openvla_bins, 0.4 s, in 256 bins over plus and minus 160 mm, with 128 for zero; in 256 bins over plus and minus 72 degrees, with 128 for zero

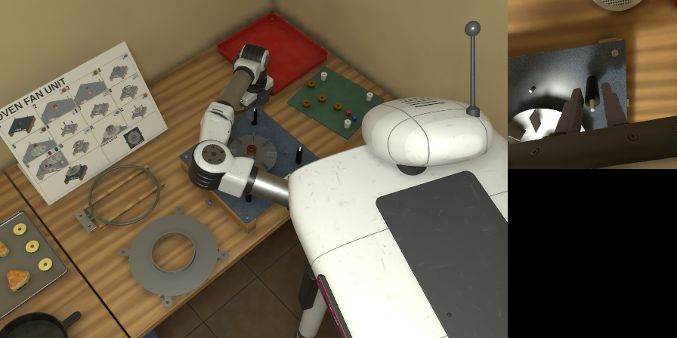R 1 -165 1565, 0 56 83, 69 -60 40, 26. Base. Camera 1311, 0 -56 -83

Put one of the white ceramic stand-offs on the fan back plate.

130 116 111 128 128 128 71 128 128 128
